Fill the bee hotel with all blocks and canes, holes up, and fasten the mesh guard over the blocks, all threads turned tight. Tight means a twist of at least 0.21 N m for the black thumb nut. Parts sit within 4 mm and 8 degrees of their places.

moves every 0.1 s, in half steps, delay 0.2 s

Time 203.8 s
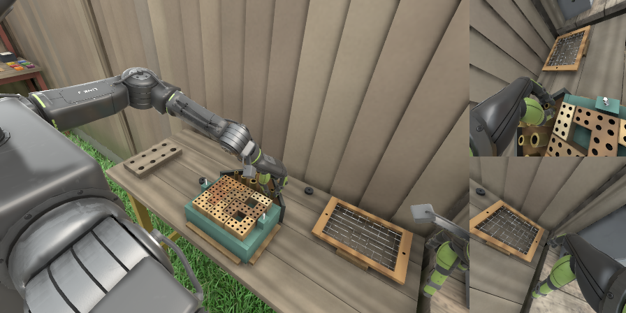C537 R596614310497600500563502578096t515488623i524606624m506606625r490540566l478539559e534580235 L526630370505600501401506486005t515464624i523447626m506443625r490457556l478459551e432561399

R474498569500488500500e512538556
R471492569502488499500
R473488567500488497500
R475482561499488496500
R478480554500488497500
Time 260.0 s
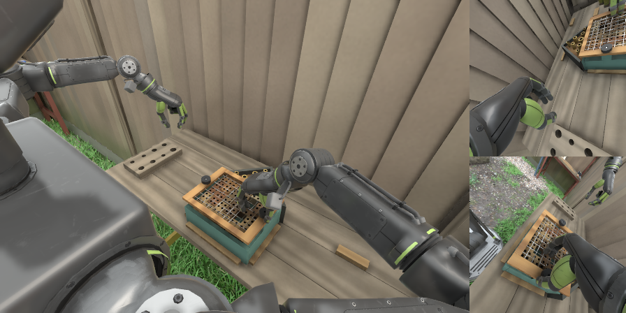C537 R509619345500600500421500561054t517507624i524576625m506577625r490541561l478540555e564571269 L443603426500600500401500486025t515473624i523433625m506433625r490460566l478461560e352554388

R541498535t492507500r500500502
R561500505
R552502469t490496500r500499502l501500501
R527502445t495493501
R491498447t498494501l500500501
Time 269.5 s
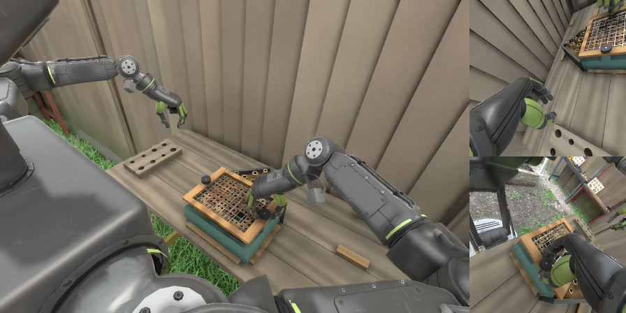C537 R518621344500600499408501540025t515525624i524565625m507565626r490540566l479539559e564573265 L442604426500600500401500486025t515473624i523433625m506433625r490460566l478461560e352554388

R500496497501554502500t503525492i498487496m499487495r500500497l501501498
R500496497502552499500t503518495i498490497m500490497r500500497l500500498
R500496497500552500500l500500498
R500496497500552500500r500500497l500500498
R500498497500552500500l500501498
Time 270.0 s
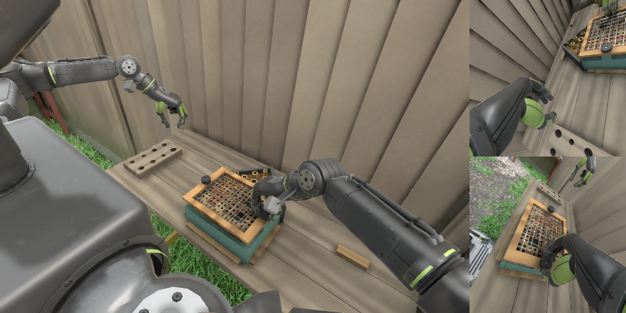C537 R518621344500600500451500587022t515527624i523564625m506564625r491540561l479540555e565570256 L443604426500600500401500486025t515473624i523433625m506433625r490460566l478461560e352555388

R499498498500552500500r500501497l500501498
R499498498500552500500
R499498498500552500500
R500496497500552500500t503519494i499490497r499501498l500501499
R500496497500552500500e500506530
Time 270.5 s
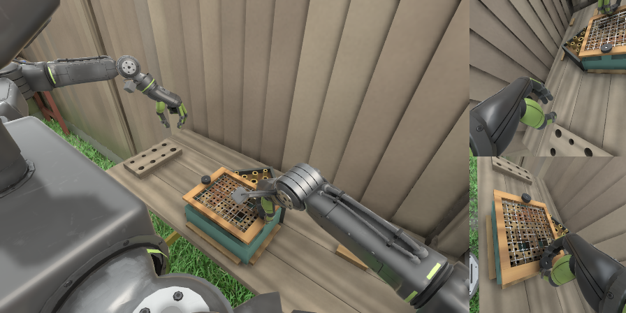C537 R518621344500600500492500600022t514527624i523564625m507564625r491541558l479541552e565572258 L443604426500600500401500486025t515473624i523433625m506433625r490460566l478461560e352555388

R499496498500552500500t504522493i498489497m499488495r499501499l500501499
R499496498500552500500t506525492i498488496m499487494r500502499
R500496497500552500500t507528490i498486495m499485493
R500496497500550500500t508528490i498487495
R500496497500538500500
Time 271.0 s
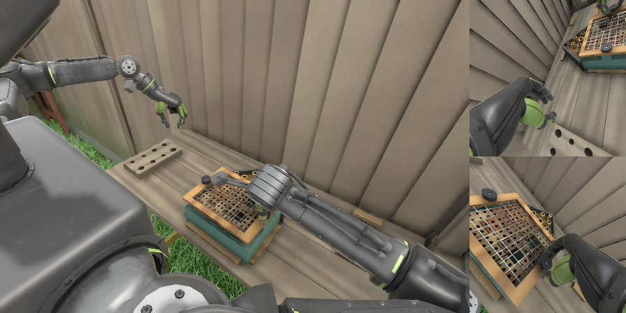C537 R518621344500600501540499592021t512527624i524562625m507565626r490543556l478542551e563576269 L443604426500600500401500486025t515473624i523433625m506433625r490460566l478461560e352554388

R502496496500524500500
R502496496500518500500
R502496496500518500500t508527490m498483492e495498521
R502496496498518501500
R502496496497518500500
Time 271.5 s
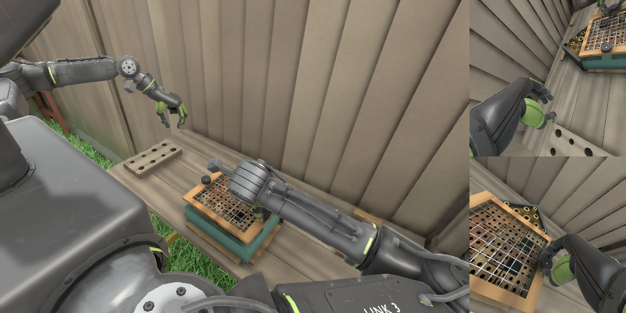C537 R518621344500600501564499577020t513529623i524561624m508565626r490543556l478542551e561578277 L442604426500600500401500486025t515473624i523433625m506433625r490460566l478461560e352554388

R502496496499518498500
R500498497500496500500
Rt509527490
R501498494501496502500
hold
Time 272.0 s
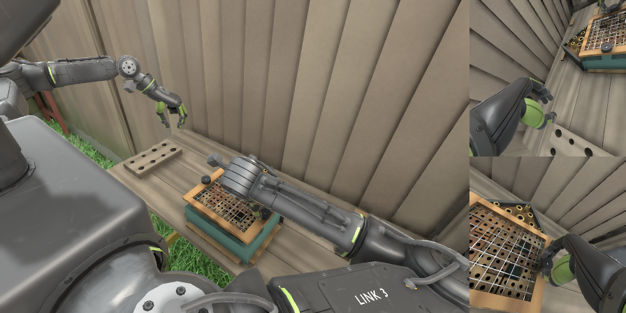C537 R518621344500600500569500572019t514528624i524561624m507565625r490543556l478542551e561578278 L442604426500600500401500486025t515473624i523433625m506433625r490460566l478461560e352554388

hold
R501498494500516500500
R501498494500532500500
R499498496500540500500e489492543
R501498494498542501500e489470548
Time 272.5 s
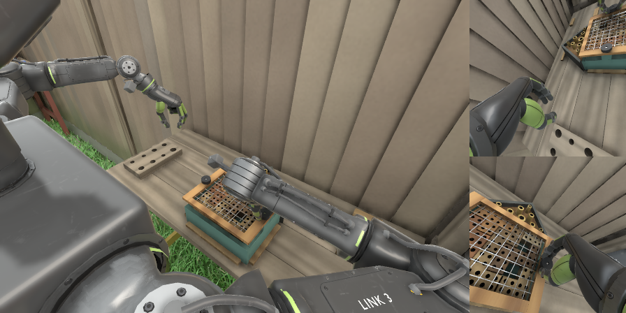C537 R518621344500600501574500567019t515529623i524561624m507565625r490543556l478542551e560580281 L442604426500600500401500486025t515473624i523433625m506433625r490460566l478461560e352554388

R502498493497544500500e490466547
R502498493499542498500t510527490m498482492e488468544
R502498493500526500500
hold
R501498492498504501500
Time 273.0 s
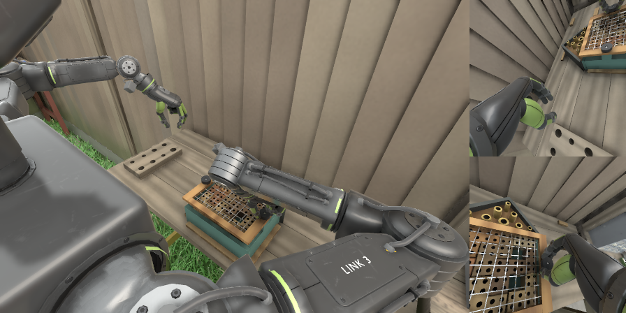C537 R518621345500600501593500537019t513529623i524560624m508566626r490543556l478542551e557572292 L442604427500600500401500486025t515473624i523433625m506433625r490460566l478461560e352554388

hold
R500498497500500500500
hold
Rt511527490i498491497
hold
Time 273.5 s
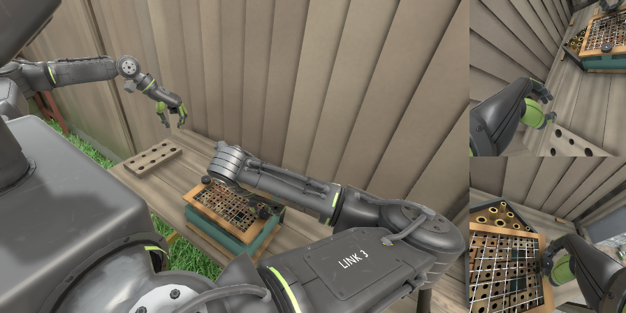C537 R518621345500600501593500537019t514529623i524560624m507566626r490543556l478542551e557573292 L443604426500600500401500486025t515473624i523433625m506433625r490460566l478461560e352554388

hold
Rt511526491
R501496494t505513497i499496499m499491497
Rt499500500i500501500m500500501e501488502
Rt499498500i500502500m500502500
Rt500496500i500504500m500504500
Rt501489500i500513501m500511499r500498502l500499502
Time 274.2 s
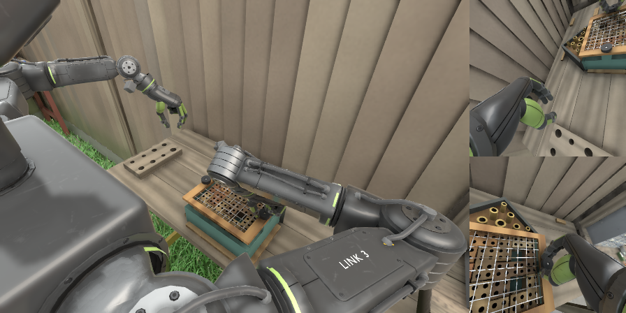C537 R518620345500600501593500536023t513527624i524561625m507567627r490543556l478542551e557571292 L443604426500600500401500486025t515473624i523433625m506433625r490460566l478461560e352554388

Rt501488500i500517500m499511499r500499504l500499503
Rt501492500m499507499r500498507l501498505
Rt501498500i500505500m499501500l500499503
Rr500500504l501498504
Rm500499500r500500502
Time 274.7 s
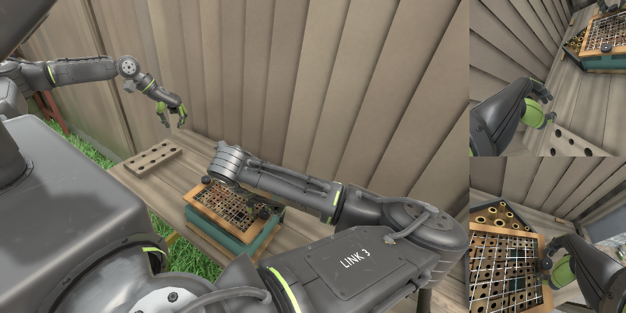C537 R518620344499600501593500536048t515516624i524578625m507578625r490541561l478540555e557571292 L443604426500600500401500486025t515473624i523433625m506433625r490460566l478461560e352554388

R500496497r500500502l501499503
R500490497r500500502e499480506
R500480497500498500500r500500502e504470502
R502468499500492500500r500499501
R520452493500474500500
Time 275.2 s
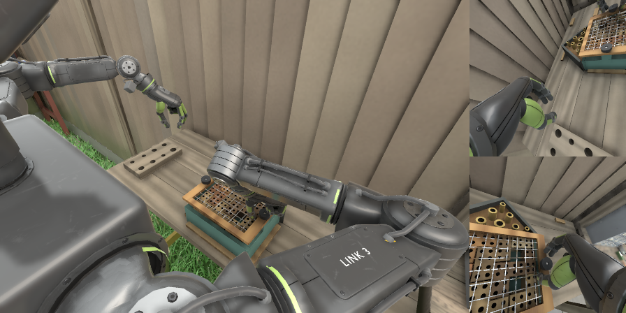C537 R518619345499600501593500536046t515516624i524578625m506577625r490541565l479539559e557568293 L443604426500600500401500486025t515473624i523433625m506433625r490460566l478461560e352555388

R548438484500446500500
R569440479500426500500
R579454476500420500500
R582468476500422500500
R581474478500428500500
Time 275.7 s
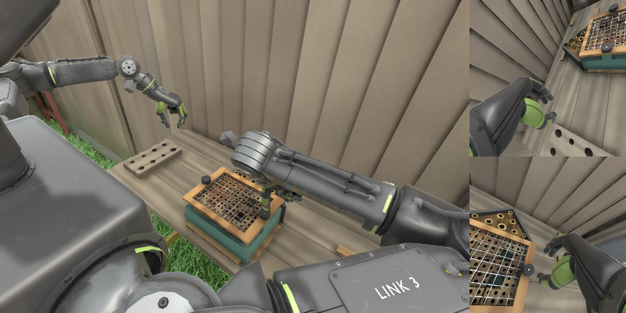C537 R529606342499600500569501573046t515516624i524578625m506577625r490540566l479539559e565559263 L443604426500600500401500486025t515473624i523433625m506433625r490460566l478461560e352554388

R577476480502434499500
R561482485502452499500
R540488487502472499500
R520494493502488499500
hold
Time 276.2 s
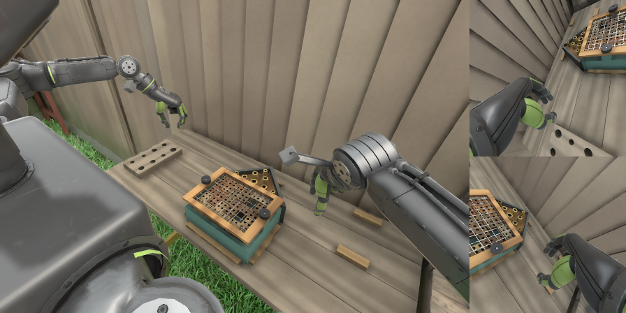C537 R549600336500600500517500599046t515516624i524578625m506577625r490540566l479539559e563559239 L443604426500600500401500486025t515473624i523433625m506433625r490460566l478461560e352554388

hold
hold
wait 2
R499500498
hold
hold
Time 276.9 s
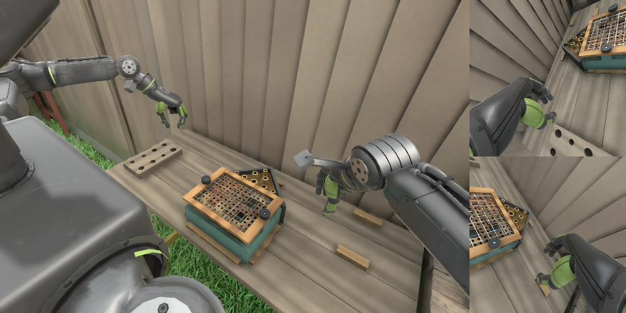C537 R549600336500600500516500599046t515516624i524578625m506577625r490540566l479539559e563560238 L443604426500600500401500486025t515473624i523433625m506433625r490460566l478461560e352554388

R498498497500498500500
hold
R499498498500500500500
hold
hold
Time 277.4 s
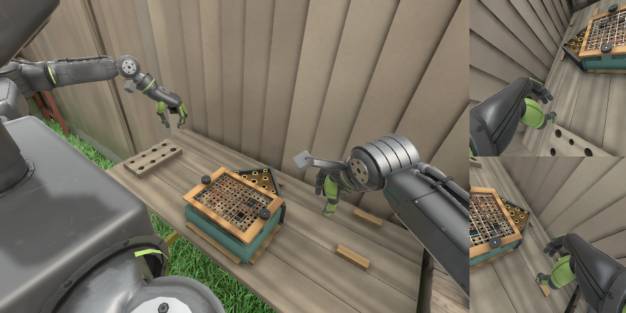C537 R549600336500600500515500599046t515516624i524578625m506577625r490540566l479539559e563560238 L443604426500600500401500486025t515473624i523433625m506433625r490460566l478461560e352554388

R500498497
hold
hold
hold
hold
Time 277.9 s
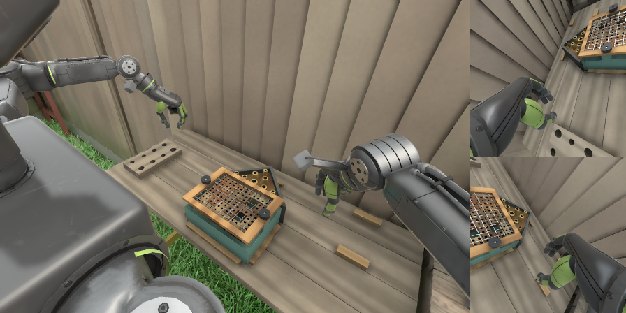C537 R549600336500600500515500599046t515516624i524578625m506577625r490540566l479539559e563560238 L443604426500600500401500486025t515473624i523433625m506433625r490460566l478461560e352554388

hold
hold
hold
hold
hold
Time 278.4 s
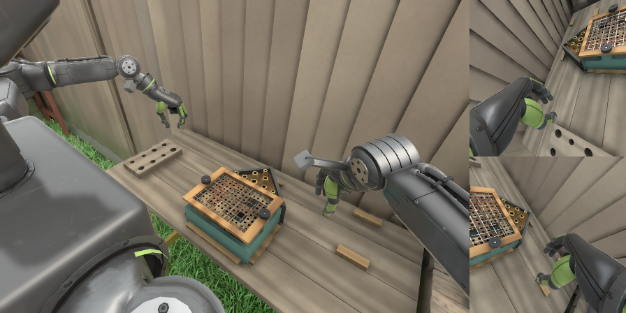C537 R549600336500600500515500599046t515516624i524578625m506577625r490540566l479539559e563560238 L443604426500600500401500486025t515473624i523433625m506433625r490460566l478461560e352554388

done
